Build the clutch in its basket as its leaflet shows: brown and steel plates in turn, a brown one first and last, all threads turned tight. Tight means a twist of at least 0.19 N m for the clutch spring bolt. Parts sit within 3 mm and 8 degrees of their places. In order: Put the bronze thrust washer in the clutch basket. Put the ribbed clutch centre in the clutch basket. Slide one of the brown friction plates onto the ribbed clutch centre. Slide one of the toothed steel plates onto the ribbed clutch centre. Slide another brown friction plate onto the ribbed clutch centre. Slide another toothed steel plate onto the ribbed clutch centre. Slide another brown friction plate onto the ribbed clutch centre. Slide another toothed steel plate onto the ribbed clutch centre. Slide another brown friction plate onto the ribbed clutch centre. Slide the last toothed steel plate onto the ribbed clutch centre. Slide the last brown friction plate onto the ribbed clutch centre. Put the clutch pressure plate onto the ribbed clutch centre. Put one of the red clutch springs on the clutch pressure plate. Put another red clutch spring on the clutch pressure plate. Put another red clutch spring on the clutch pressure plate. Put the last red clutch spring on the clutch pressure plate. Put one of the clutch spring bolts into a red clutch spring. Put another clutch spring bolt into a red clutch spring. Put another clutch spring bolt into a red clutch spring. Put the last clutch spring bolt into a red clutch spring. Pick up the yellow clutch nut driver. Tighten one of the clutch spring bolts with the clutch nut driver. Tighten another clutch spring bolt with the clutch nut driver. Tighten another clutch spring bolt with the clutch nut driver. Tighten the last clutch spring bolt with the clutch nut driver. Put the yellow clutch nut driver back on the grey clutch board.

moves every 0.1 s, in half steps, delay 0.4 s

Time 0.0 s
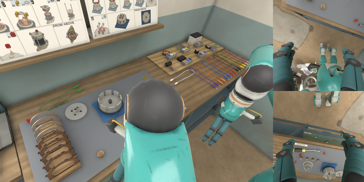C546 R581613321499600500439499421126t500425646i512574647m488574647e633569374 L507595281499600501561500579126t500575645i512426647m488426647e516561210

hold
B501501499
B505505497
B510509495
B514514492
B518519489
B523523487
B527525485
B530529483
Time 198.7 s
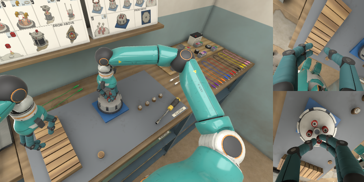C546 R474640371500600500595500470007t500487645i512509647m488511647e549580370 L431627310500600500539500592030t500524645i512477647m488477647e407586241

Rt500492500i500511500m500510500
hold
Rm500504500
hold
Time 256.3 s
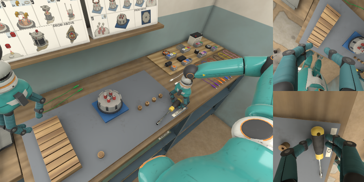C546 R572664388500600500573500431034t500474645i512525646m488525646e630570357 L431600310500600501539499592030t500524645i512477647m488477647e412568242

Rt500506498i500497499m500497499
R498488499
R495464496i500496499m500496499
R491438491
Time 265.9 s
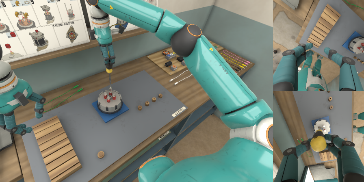C546 R474591381506600506542503409022t500480645i512522646m488514645e540552355 L431600310500600501539499592030t500524645i512477647m488477647e412568242

R500504504500558500500
R498506504500558500500
R498506504500558500500
R500504504500560500500
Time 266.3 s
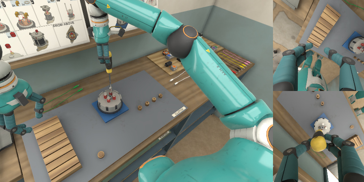C546 R474591382507600503500503400022t500480645i512522646m488514645e537552353 L431600310500600501539499592030t500524645i512477647m488477647e412568242

R502504505500560500500
R502504505500558500500
R503506503500558500500
R504506502500558500500
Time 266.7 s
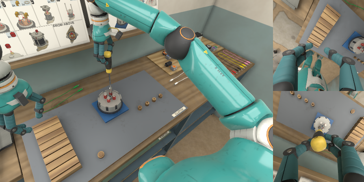C546 R474591383507600499457502410022t500480645i512522646m488514645e534553352 L431600310500600501539499592030t500524645i512477647m488477647e412568242

R503506503500558500500
R503506503500560500500
R503506503500560500500
R504506502500558500500
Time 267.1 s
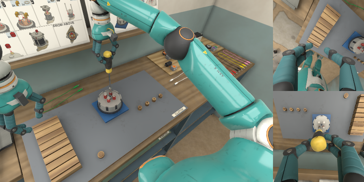C546 R474591383506600496423502436022t500480645i512522646m488514645e534553352 L431600310500600501539499592030t500524645i512477647m488477647e412568242

R504506502500554500500
R503506503500542500500
R501508503500528500500
hold
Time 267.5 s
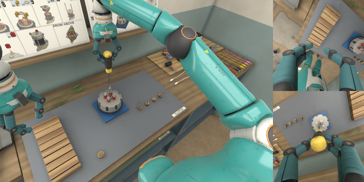C546 R475591384504600494403502474022t500480645i512522646m488514645e536553353 L431600310500600501539499592030t500524645i512477647m488477647e412568242

R500506500
hold
hold
R499490502500496500500t500508498i500487496m500498499
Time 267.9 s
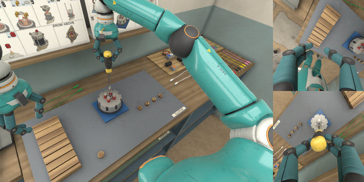C546 R475591384502600493400502501022t500480645i512522646m488514645e538552355 L431600310500600501539499592030t500524645i512477647m488477647e412568242

R499480502500488500500t500510498i500486496m500497499
R498478499499462502500t500510497
R499482497498434505500t500511496i500485495
R501490498498414505500i500484495
R502498501499402508500
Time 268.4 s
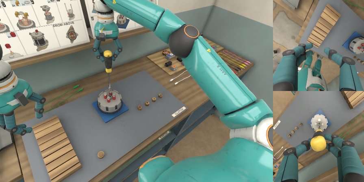C546 R475590384502600493400502499022t500479645i512522646m488514644e538552354 L431600310500600500539499592030t500524645i512477647m488477647e412568242

R500502500499396508500
R502502501499394508500
R503500499499394508500
R502500501499396508500
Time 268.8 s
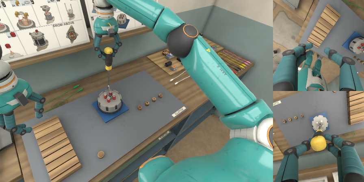C546 R475587384502600493414498449021t500480645i512522646m488513644e536551352 L431600310500600501539499592030t500524645i512477647m488477647e412568242

R500502500499396508500
R500502500499396506500
R500500500499394506500
R503500499499394508500
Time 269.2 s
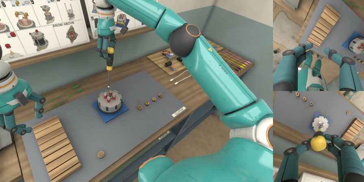C546 R476587384501600494476494403021t500480645i512522646m488513644e538551354 L431600310500600501539499592030t500524645i512477647m488477647e412568242

R503500499499394508500
R502500501499396508500
R500500500499396508500
R500502500500396509500
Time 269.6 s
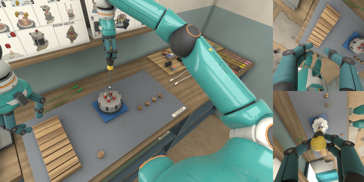C546 R476587384500600494552495414021t500480645i512522646m488513644e539552355 L431600310500600501539499592030t500524645i512477647m488477647e412568242

R500500500500396509500
R500500500501396507500
R501500498501394507500
R501502498500394509500
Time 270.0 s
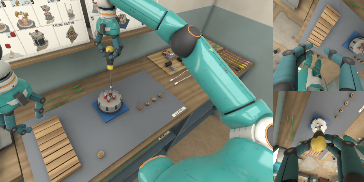C546 R476587384499600493597500476021t500480645i512522646m488513644e540553356 L431600310500600501539499592030t500524645i512477647m488477647e412568242

R502500501500396509500
R502500501500396509500
R500500500501396507500
R500500500501394507500
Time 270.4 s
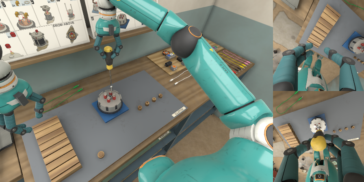C546 R476588384498600493585505552021t500480645i512522646m488513644e541554357 L431600310500600501539499592030t500524645i512477647m488477647e412568242

R500500500501394507500
R502500501502396510500
R503500499502398510500
R502502501501404507500
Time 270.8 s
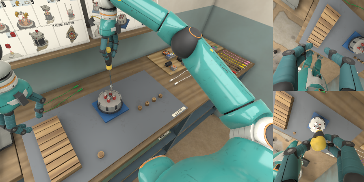C546 R476588384498600493524508597021t500480645i512522646m488513644e541555357 L431600310500600501539499592030t500524645i512477647m488477647e412568242

R500504500500428504500
R498504499501454503500
R500502500501478503500
hold
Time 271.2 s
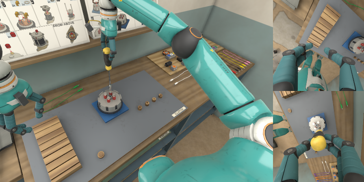C546 R477588384497600493449505586021t500480645i512522646m488513644e542555358 L431600310500600501539499592030t500524645i512477647m488477647e412568242

hold
hold
L500500500
hold
